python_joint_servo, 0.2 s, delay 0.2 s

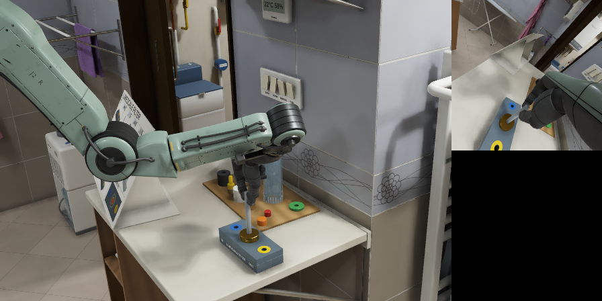R joints 25 25 75 42 -112 -99, 566 -90 157, 0 9 -100, 6 99 9, 0, tips 20 42 148, 22 67 150, 8 52 80, -13 48 72. Torso joints 838. Base. Camera 6 -1056 753, 43 81 -39, 87 -49 -7
arm.servo_j([0.440, 0.439, 1.313, 0.739, -1.961, -1.728])
arm.gripper.move(0.000)
arm.move_thumb(0.020, 0.042, 0.148)
arm.move_index(0.022, 0.067, 0.150)
arm.move_middle(0.008, 0.052, 0.080)
arm.move_ring(-0.013, 0.048, 0.072)
torso.move(0.838)
base.move(0.000, 0.000, 0.000)

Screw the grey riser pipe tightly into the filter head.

arm.servo_j([0.453, 0.400, 1.374, 0.753, -1.919, -1.645])
arm.move_thumb(0.022, 0.058, 0.144)
arm.move_index(0.025, 0.052, 0.144)
arm.move_middle(0.008, 0.053, 0.076)
arm.move_ring(-0.013, 0.050, 0.068)
